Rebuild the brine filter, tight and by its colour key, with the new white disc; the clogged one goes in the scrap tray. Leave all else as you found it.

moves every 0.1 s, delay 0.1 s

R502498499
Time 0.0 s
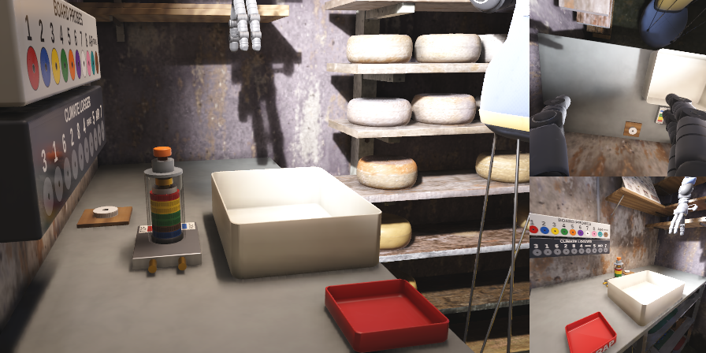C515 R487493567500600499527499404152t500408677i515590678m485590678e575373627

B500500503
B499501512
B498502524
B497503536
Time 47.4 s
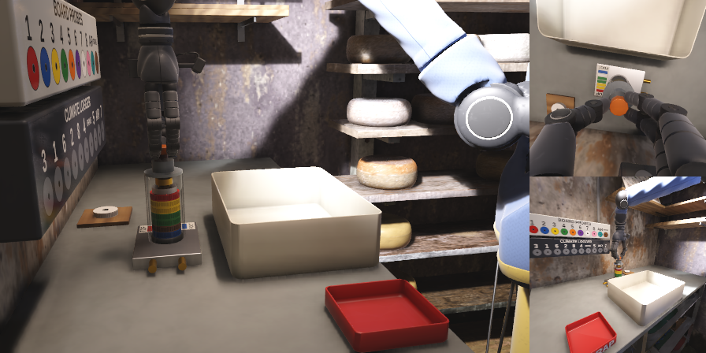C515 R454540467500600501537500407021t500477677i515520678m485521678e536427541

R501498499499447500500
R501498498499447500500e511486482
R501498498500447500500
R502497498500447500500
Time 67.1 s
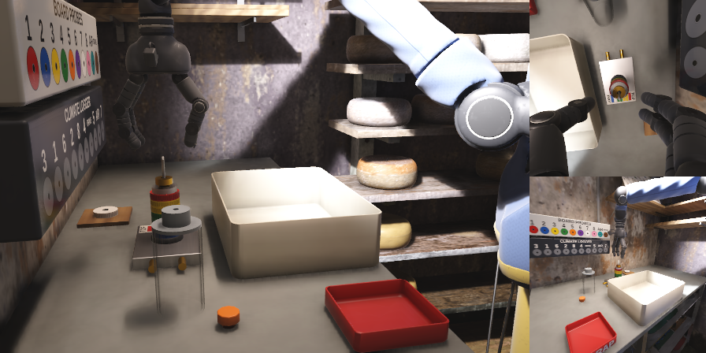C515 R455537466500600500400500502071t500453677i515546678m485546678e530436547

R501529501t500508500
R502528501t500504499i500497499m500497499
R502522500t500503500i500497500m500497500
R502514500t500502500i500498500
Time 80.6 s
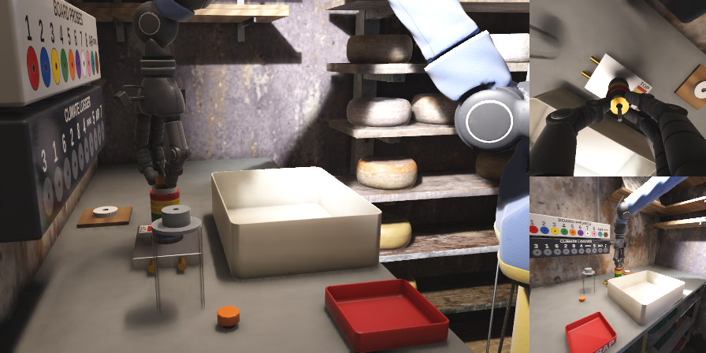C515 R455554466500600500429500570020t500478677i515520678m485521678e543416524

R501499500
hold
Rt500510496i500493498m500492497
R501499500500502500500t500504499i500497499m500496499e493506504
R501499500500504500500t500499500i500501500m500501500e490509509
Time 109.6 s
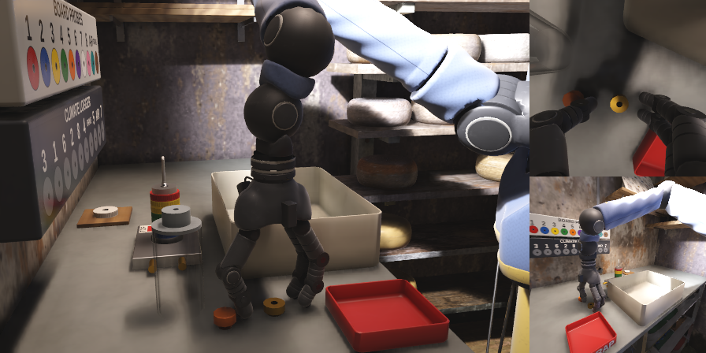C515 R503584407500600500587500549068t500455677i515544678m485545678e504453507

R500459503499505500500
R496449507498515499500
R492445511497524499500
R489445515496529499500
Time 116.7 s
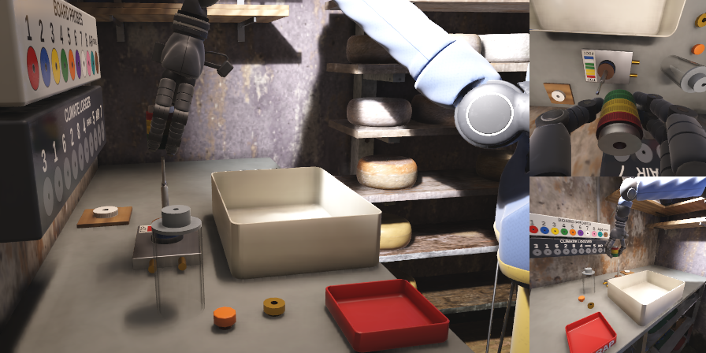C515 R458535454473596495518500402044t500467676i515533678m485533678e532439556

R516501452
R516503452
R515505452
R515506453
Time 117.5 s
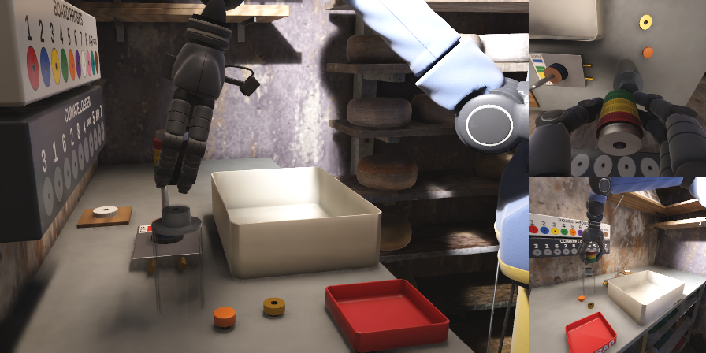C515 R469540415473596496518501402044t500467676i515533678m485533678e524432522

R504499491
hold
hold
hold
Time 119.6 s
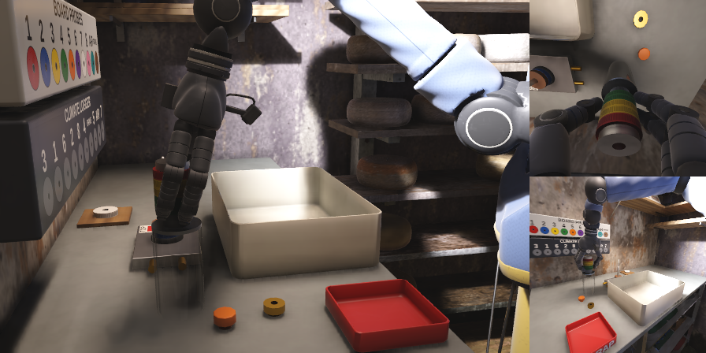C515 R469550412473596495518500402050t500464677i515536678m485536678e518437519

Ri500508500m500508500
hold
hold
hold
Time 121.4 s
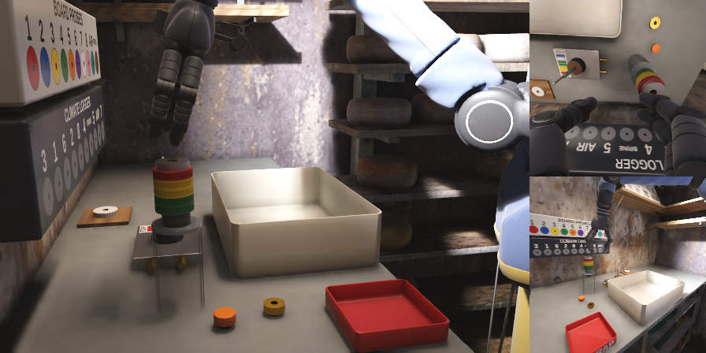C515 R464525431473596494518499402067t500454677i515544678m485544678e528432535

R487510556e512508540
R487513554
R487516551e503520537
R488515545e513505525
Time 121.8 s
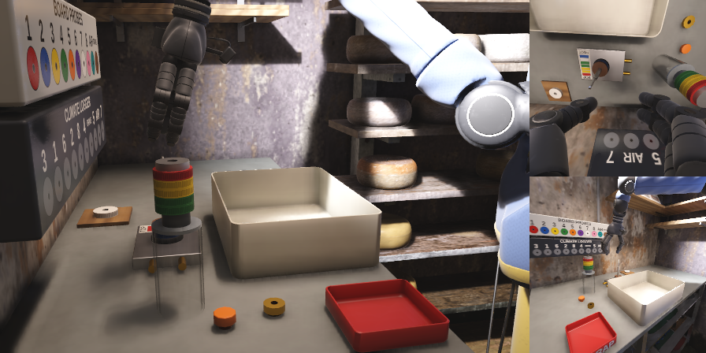C515 R458530454473596494518499402067t500454677i515544678m485544678e533437553

R493510533e514497515
R498503521
R500501510
hold
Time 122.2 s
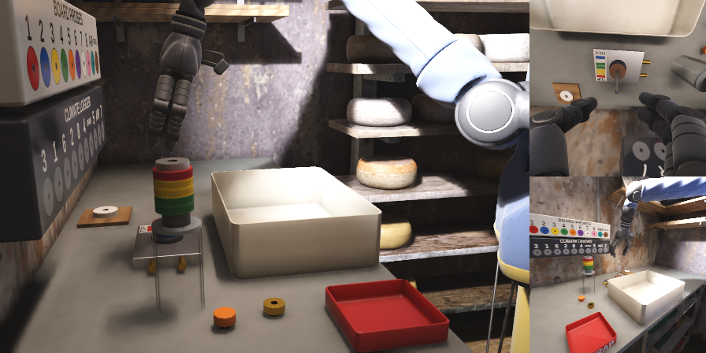C515 R455535467473596494518499402067t500454677i515544678m485544678e538438562

R500499500
hold
R502499500
R502505501
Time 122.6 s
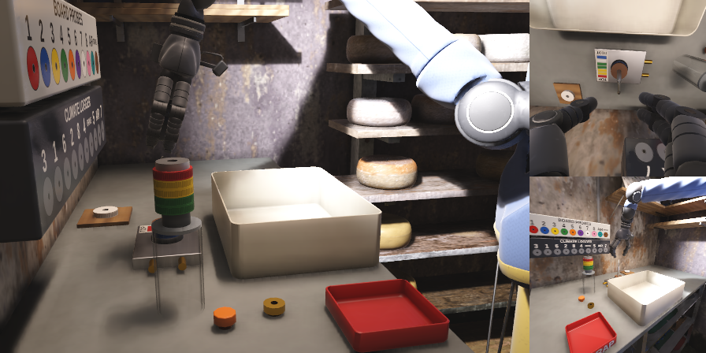C515 R454535467473596495518500402067t500454677i515544678m485544678e538438563

R501514501
R501525500
R502533500
R502537501
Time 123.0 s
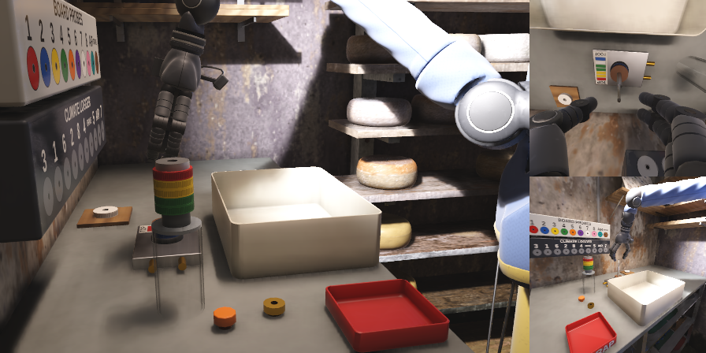C515 R454543467473596495518500402067t500454677i515544678m485544678e535441563

R502536501
R502536500e484518501
R502536500
R502536500
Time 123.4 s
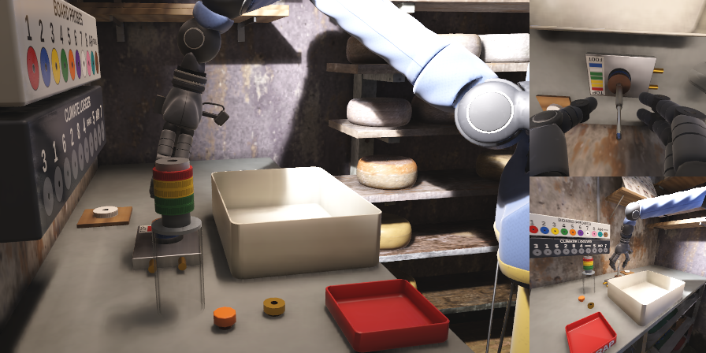C515 R454560467473596495518500402067t500454677i515544678m485544678e529449564

R502535501
R501528501
R501520501
R502510500
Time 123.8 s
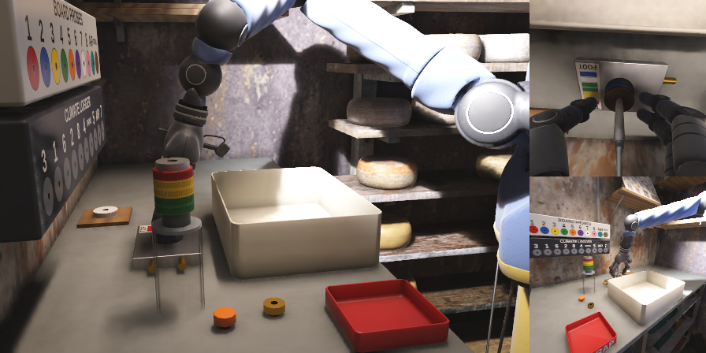C515 R454574467473596495518500402067t500454677i515544678m485544678e523456565

hold
hold
hold
Rt500504500i500496500m500496500
Rt500505500i500495500m500495500
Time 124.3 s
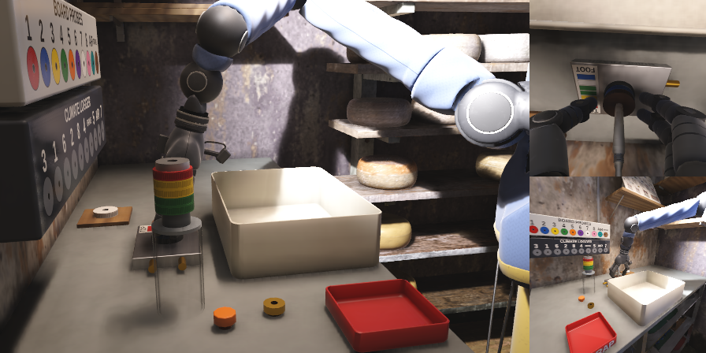C515 R455575467473596495518500402067t500454677i515544678m485544678e522457565

Rt500505500i500495500
Rt500505500i500495500m500495500
Rt500505500i500495500m500495500
Rt500505500i500495500m500495500
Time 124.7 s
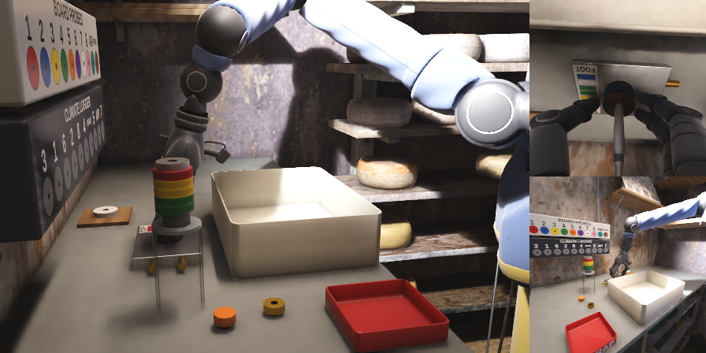C515 R454575467473596495518500402058t500459677i515540678m485540678e522457565

Rt500505500i500494500m500495500
Rt500505500i500494500m500495500
Rt500505500i500494500m500495500
Rt500501500i500499500m500499500
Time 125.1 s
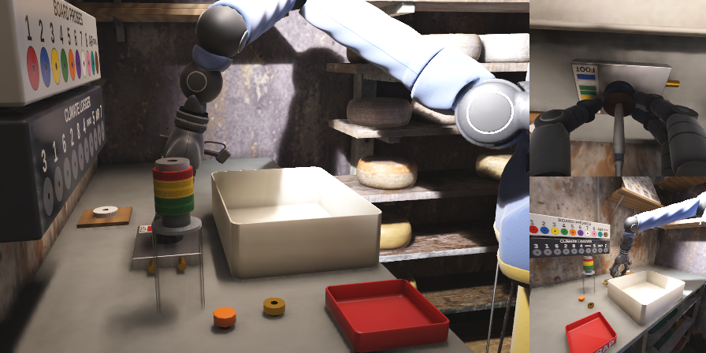C515 R454575467473596495518500402047t500465677i515534678m485534678e522457565

Rt500505499i500497499m500498500
Rt500509497i500494498m500495498
R501497500t500511497i500492498m500493498
R502490500i500492498m500492498
R502481500t500510498i500491498
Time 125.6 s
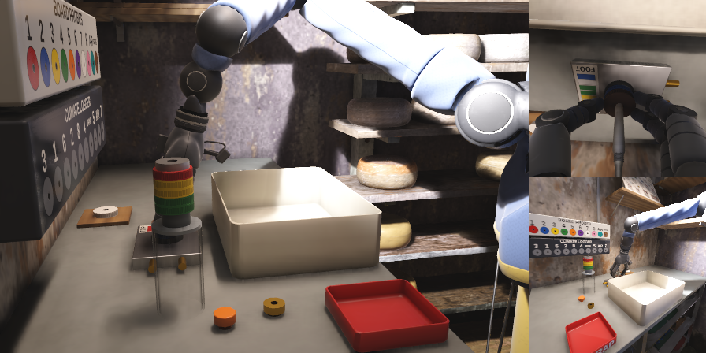C515 R454575467473596495518500402044t500466676i515533678m485533678e522457565

R501469500
R501459501e514482498
R501452500
R501450500
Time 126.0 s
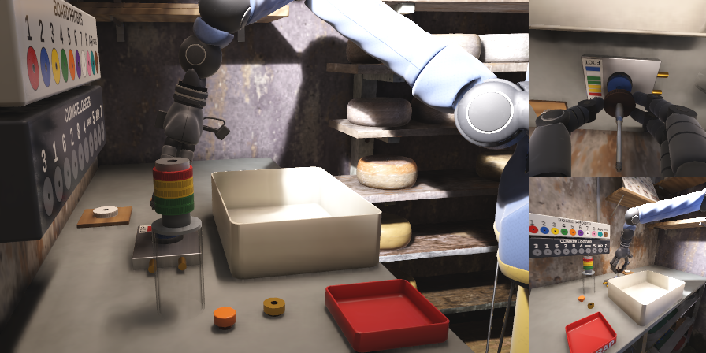C515 R455562467473596495518500402044t500466677i515533678m485533678e526452565

R501452500
R501453500
R504458498
R509465495
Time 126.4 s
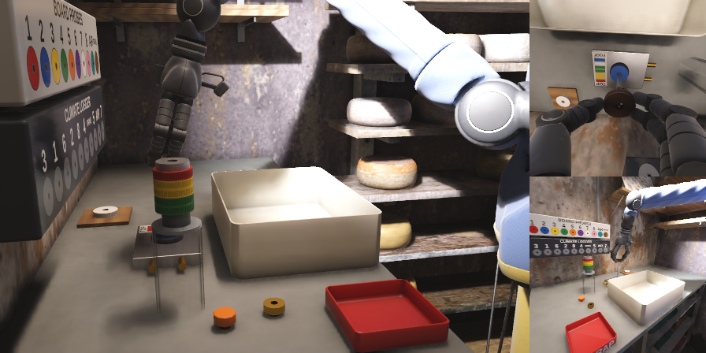C515 R455542467473596495518500402044t500466677i515533678m485533678e534443564

R519479487e508487491
R530491478
R540498470
R546500465
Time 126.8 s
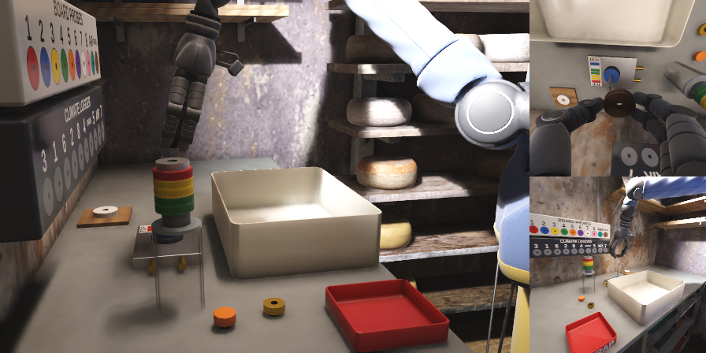C515 R464535460472596495518500402044t500466677i515533678m485533678e539436561

R549506464
R549511464
R548516464e492493476
R547520464e487496474
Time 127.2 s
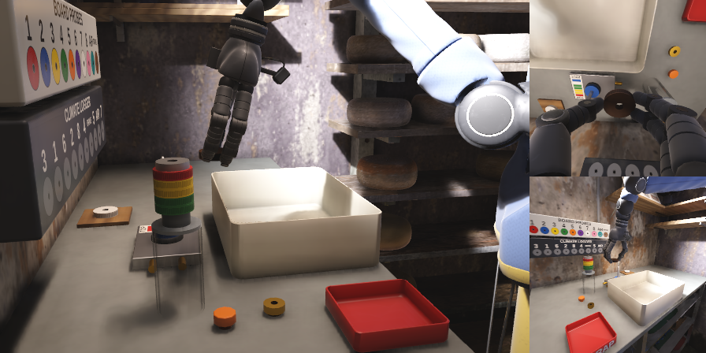C515 R483538445472596496517501402044t500466677i515533678m485533678e538432553

R547521465e475509475
R546521465e475509472
R545521466
R547520465
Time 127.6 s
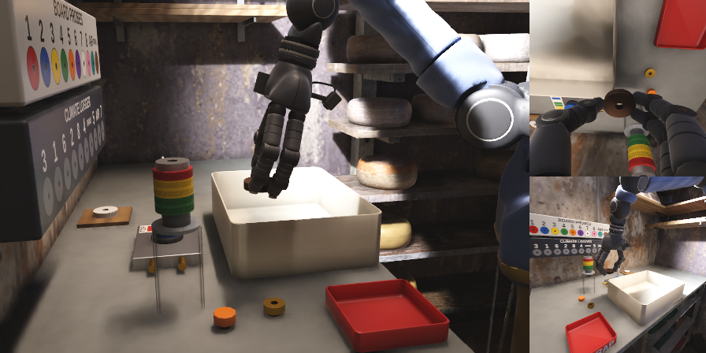C515 R502548430472596496517501402044t500466677i515533678m485533678e531431539

R548521465
R547522465
R545523466
R545524467e496496446
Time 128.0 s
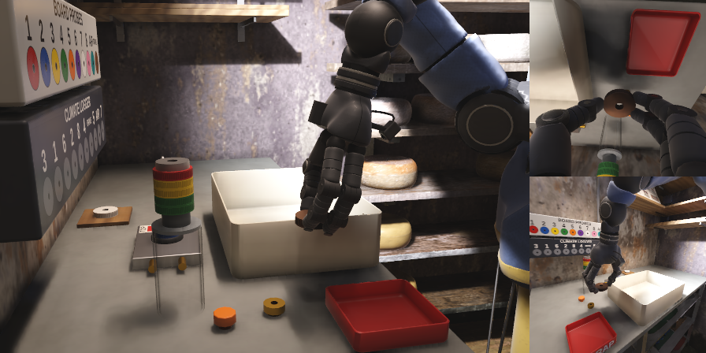C515 R521557415472596496517501402044t500466677i515533678m485533678e531425517

R541523469e485509450
R537521472e483514454
R528516480e483516466
R519510486e482517478
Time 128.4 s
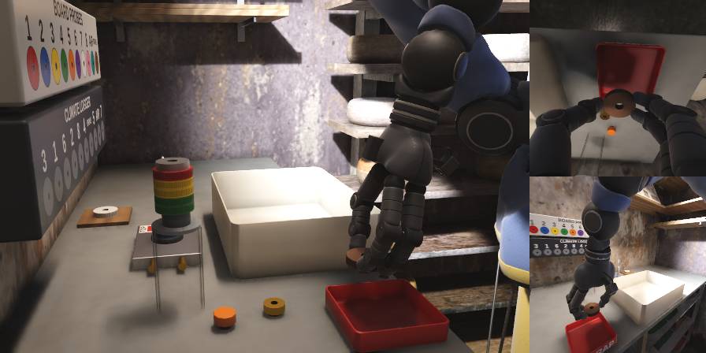C515 R537567403472596496517501402044t500466677i515533678m485533678e528425493

R510504493e484515492
hold
hold
R502506501e485514498
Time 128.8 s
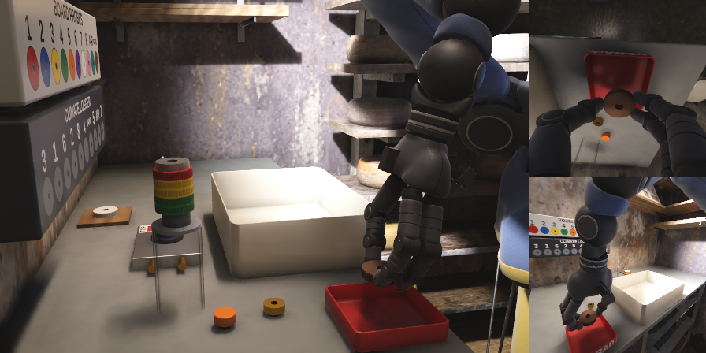C515 R540569400473596495517500402044t500466677i515533678m485533678e524429487

R502514501500499500500e473527493
R502524501e465538489
R502527502e470536487
R502524502499499500500e482525489
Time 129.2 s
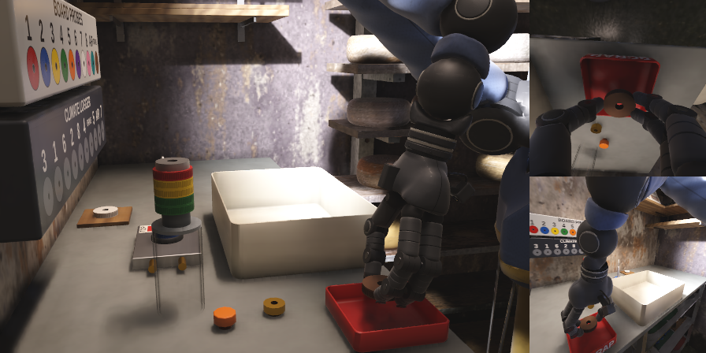C515 R541577400473596495518500402044t500466677i515533678m485533678e516437484

R503517502e491514492
R503509501e495508495
Re497505499
hold
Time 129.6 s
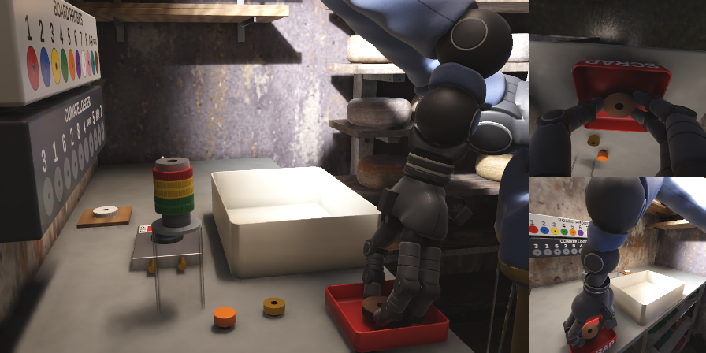C515 R541584401473596494519500402044t500466677i515533678m485533678e511444480

hold
Rt500508498i500493499m500494499
Rt500503500i500498500m500498500
Rt500499500i500501500m500501500
Rt500498500i500502500m500502500
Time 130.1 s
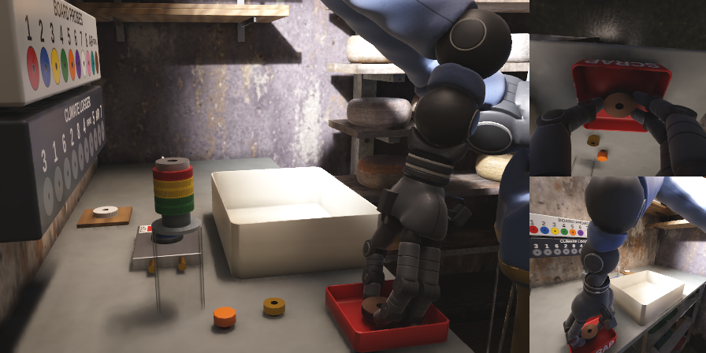C515 R541584401473596494519499402045t500466677i515533679m485533678e511444480

Rt500497500i500503500m500503500
Rt500496500i500504500m500504500
Rm500503500
Rm500501500
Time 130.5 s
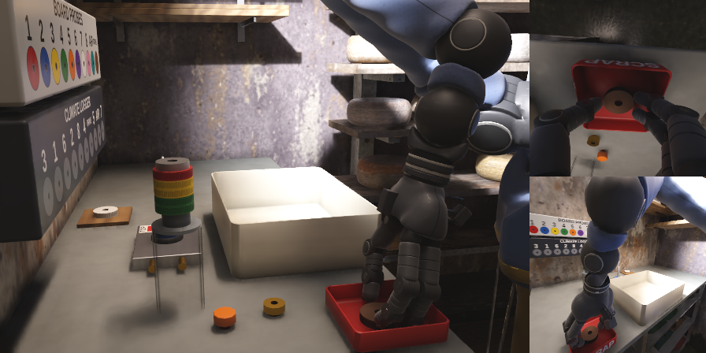C515 R541584400473596494519499402052t500462677i515537679m485537678e511444480

hold
hold
R501497501
R501491501
R501483501
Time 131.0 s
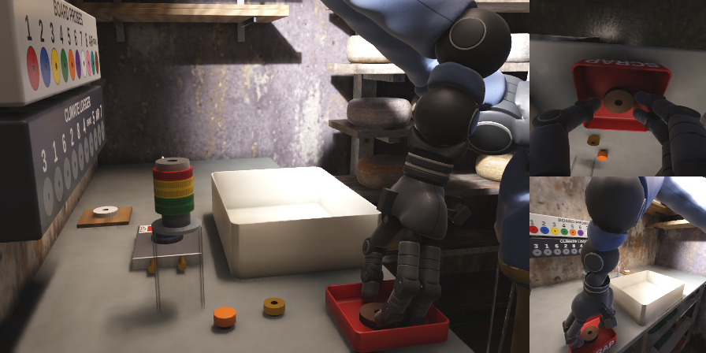C515 R541583401473596494519499402054t500461677i515538679m485537678e511444480

R498473503e503494520
R493465508501500500500e502495532
R482464517501500499500e496502549
R471465526501500498500e492510562
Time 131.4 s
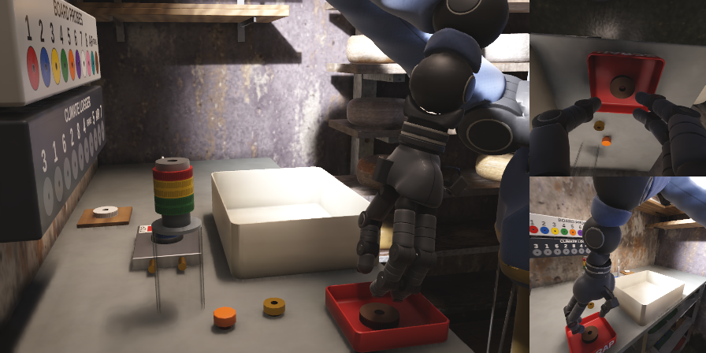C515 R539571403474596495519500402054t500461677i515538679m485537678e513440489

R464466532501501498500e491516567
R462467533501501498500e493519564
R461469534e494523560
R461472535501500499500
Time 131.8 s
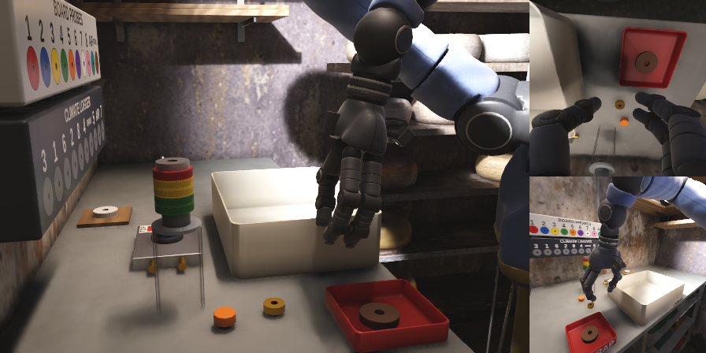C515 R523558416478597495519499402054t500461677i515538679m485537678e510446517

R463477533502500499500
R464480531502501499500e500518540
R465482530502501499500e508507536
R465482531e515499535
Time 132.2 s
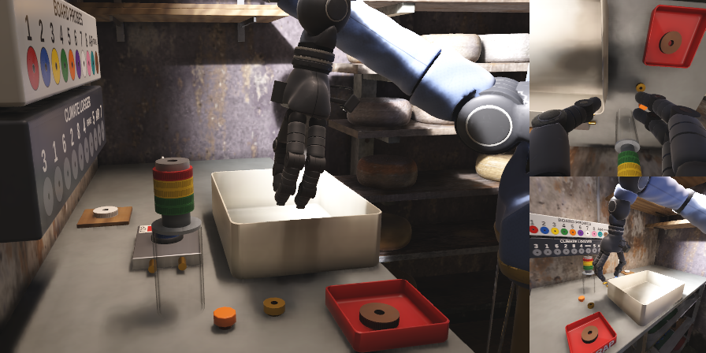C515 R507549430481598495519499402054t500461677i515538679m485537678e509456538

R465481532502500499500e519494533
R462480533e522491531
R460479535501501499500e530480526
R458479537501501499500e542463520
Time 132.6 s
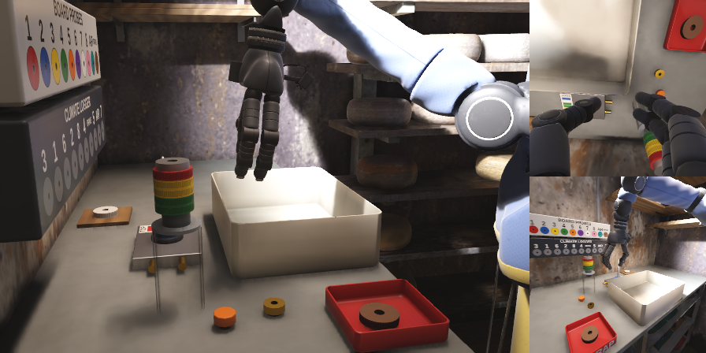C515 R491541443484599496519499402054t500461677i515538679m485537678e517454553

R457481538501501499500e551451510
R455485540502501499500e541461504
R454490541501501499500e531471498
R452496541501500499500e517483498
